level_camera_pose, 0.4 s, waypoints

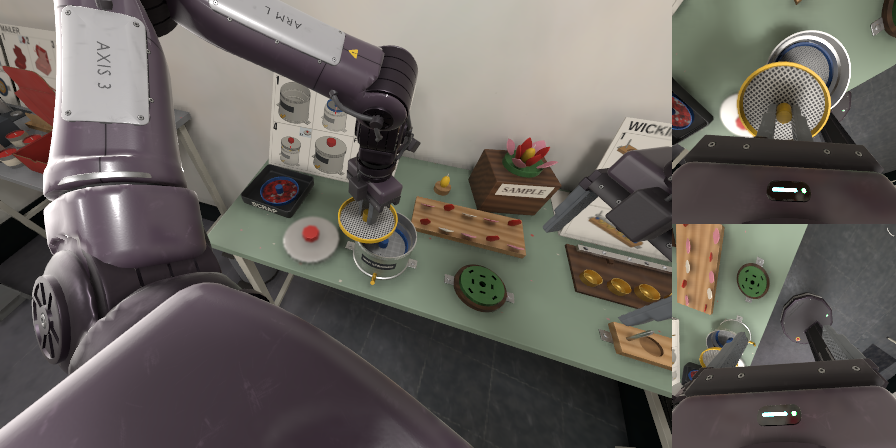R 295 264 146, 0 100 -1, 18 0 -98, 110. L 68 432 361, -1 100 0, 51 0 -86, 21. Camera 582, 0 79 61, 100 0 0
R574566287500600499518500402110 L517608340499600500551500414021

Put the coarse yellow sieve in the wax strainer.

L529612338500600500551500414013
